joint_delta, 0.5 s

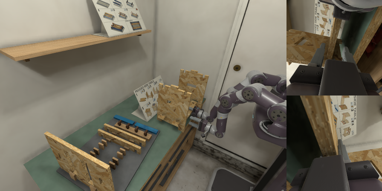R joints -22 82 51 31 20 -76 -95, 616 -49 879, 100 4 1, -1 0 100, 23. L joints -27 79 46 65 26 -98 -84, 512 71 874, 100 -2 -1, -1 -3 -100, 50. Torso joints 818. Base. Camera 267 1043 1678, 52 -68 -52, -80 -60 0

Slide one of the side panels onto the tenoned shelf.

R500505499495499491503490 L542556395402454632431500 B500500500
